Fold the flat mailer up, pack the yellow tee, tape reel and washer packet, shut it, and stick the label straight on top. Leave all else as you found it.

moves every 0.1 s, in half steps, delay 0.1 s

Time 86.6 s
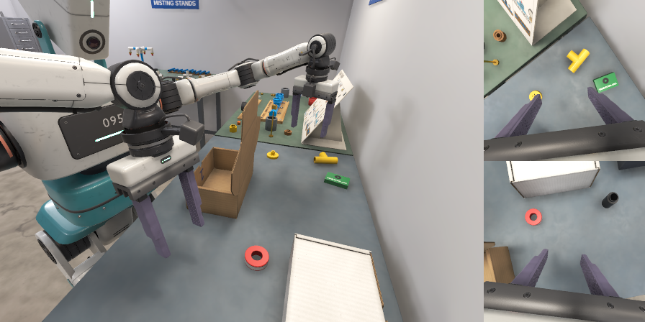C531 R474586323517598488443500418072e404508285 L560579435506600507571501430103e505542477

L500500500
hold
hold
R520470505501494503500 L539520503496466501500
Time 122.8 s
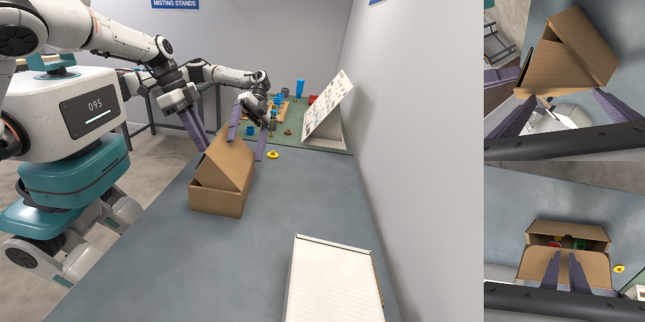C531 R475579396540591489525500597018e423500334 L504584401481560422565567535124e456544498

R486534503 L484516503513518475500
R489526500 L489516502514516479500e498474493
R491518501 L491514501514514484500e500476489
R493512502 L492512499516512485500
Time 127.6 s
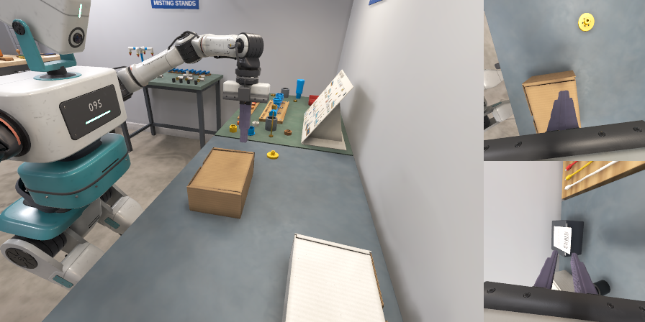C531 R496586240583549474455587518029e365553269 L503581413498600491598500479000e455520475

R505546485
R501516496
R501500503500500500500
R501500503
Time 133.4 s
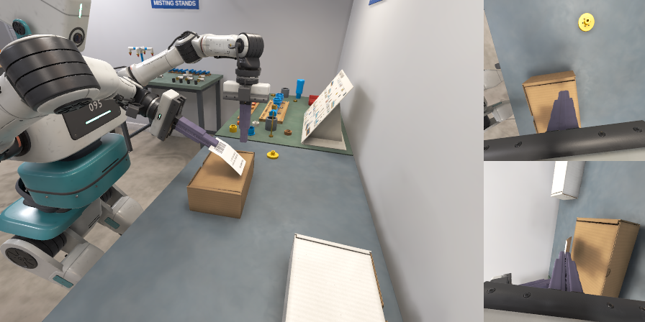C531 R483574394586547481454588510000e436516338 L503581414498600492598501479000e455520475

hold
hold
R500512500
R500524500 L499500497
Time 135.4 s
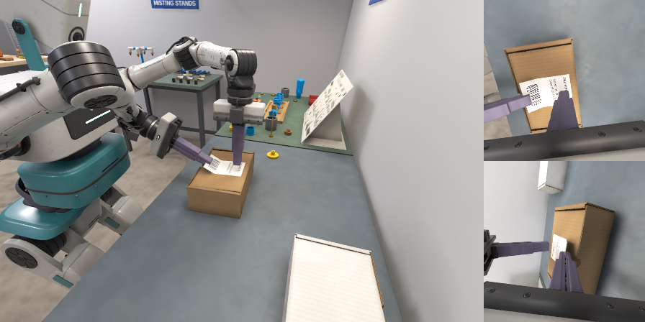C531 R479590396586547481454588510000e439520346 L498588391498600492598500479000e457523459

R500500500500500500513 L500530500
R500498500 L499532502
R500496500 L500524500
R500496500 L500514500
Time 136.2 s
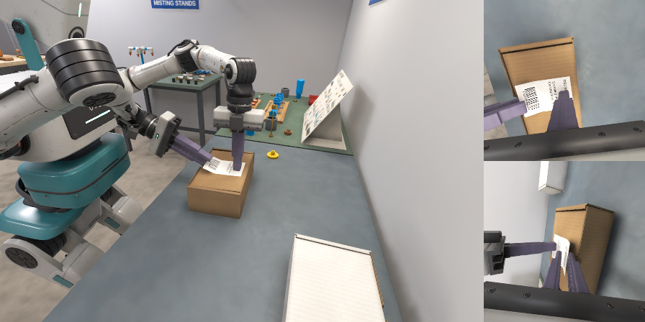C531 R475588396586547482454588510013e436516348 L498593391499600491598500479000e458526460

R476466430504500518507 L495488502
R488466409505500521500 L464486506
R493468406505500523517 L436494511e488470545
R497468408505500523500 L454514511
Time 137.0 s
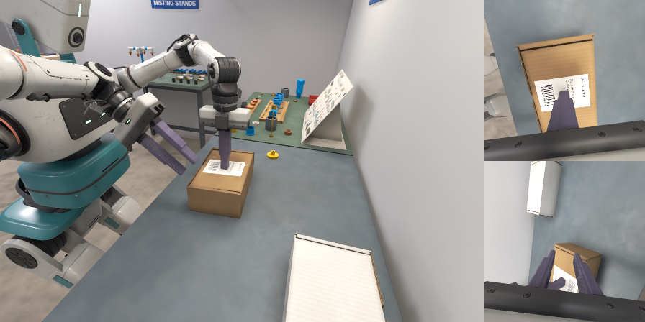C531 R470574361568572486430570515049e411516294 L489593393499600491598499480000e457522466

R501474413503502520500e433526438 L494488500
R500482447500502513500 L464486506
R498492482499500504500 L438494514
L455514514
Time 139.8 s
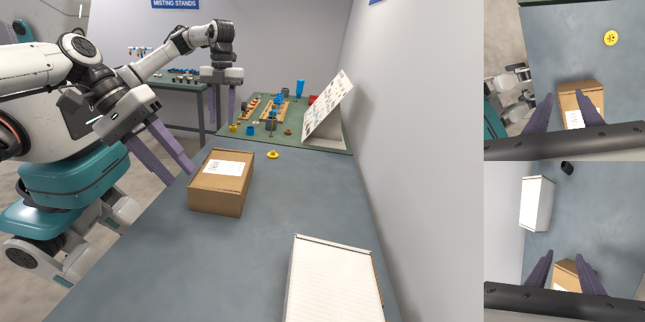C531 R470569347559580488422560516049e402520285 L485572436499600490598499480050e443517503

hold
hold
hold
hold
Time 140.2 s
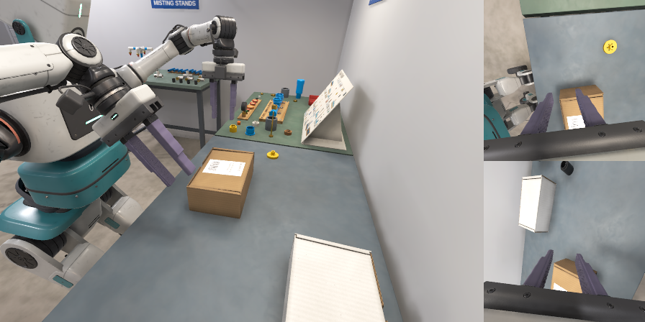C531 R470569346559580488422560516049e402520285 L485571438498600491598500479050e442516503

hold
hold
hold
hold
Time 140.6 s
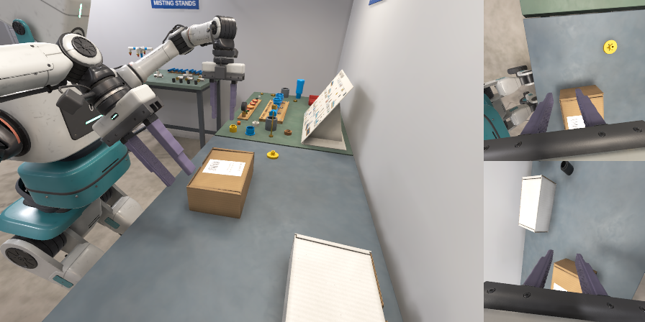C531 R470569346559580488422560516049e402520285 L485571438498600492598500479050e443516503

hold
hold
hold
hold
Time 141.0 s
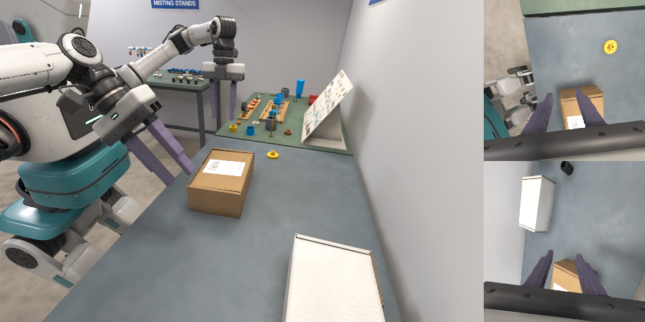C531 R470569346559580488422560516049e402520285 L485571438498600491598500479050e443516503

done
